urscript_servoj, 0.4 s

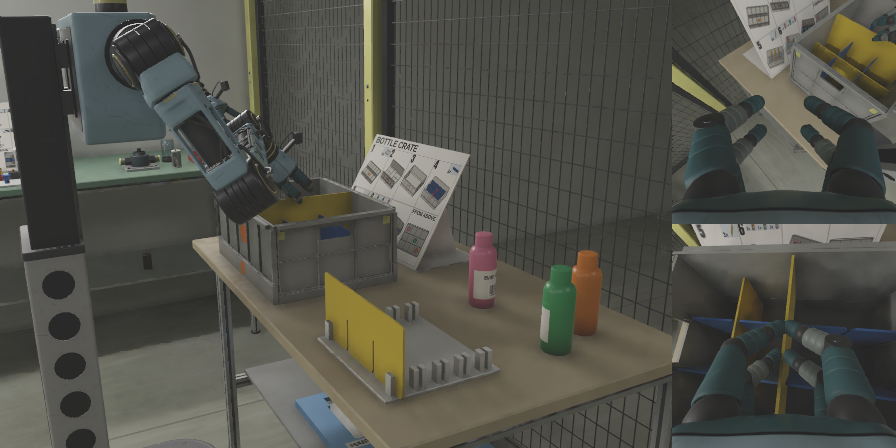R joints 27 17 -66 114 -3 -85 156, 445 27 176, 65 16 -74, 11 -99 -11, 0, tips 19 -4 129, 19 6 129, -19 5 129, -19 -8 131. L joints 78 108 -97 107 -41 45 -165, 422 420 274, 54 -54 -64, -70 -71 0, 40, tips 19 28 131, 19 -28 131, -19 -28 131, -19 28 131. Torso joints 762. Base. Camera -138 -1371 525, 42 87 -27, 90 -44 -2
servoj([0.4792, 0.2944, -1.1557, 1.9948, -0.0453, -1.4850, 2.7224]) # right
rq_move(255) # right
set_thumb([0.019, -0.004, 0.129]) # right
set_index([0.019, 0.006, 0.129]) # right
set_middle([-0.019, 0.005, 0.129]) # right
set_ring([-0.019, -0.008, 0.131]) # right
servoj([1.3657, 1.8869, -1.6894, 1.8715, -0.7123, 0.7784, -2.8745]) # left
rq_move(164) # left
set_thumb([0.019, 0.028, 0.131]) # left
set_index([0.019, -0.028, 0.131]) # left
set_middle([-0.019, -0.028, 0.131]) # left
set_ring([-0.019, 0.028, 0.131]) # left
set_torso([0.762])
set_base([0.000, 0.000, 0.0000])

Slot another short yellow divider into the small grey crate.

servoj([0.3395, 0.2702, -1.1087, 1.8932, -0.1617, -1.3420, 2.6813]) # right
set_thumb([0.019, 0.015, 0.118]) # right
set_index([0.019, -0.022, 0.110]) # right
set_middle([-0.019, -0.022, 0.111]) # right
set_ring([-0.019, 0.024, 0.108]) # right
servoj([1.3657, 1.8861, -1.6890, 1.8712, -0.7126, 0.7783, -2.8736]) # left
rq_move(163) # left
set_thumb([0.019, 0.029, 0.130]) # left
set_middle([-0.019, -0.028, 0.130]) # left
set_base([0.000, 0.000, 0.0001])
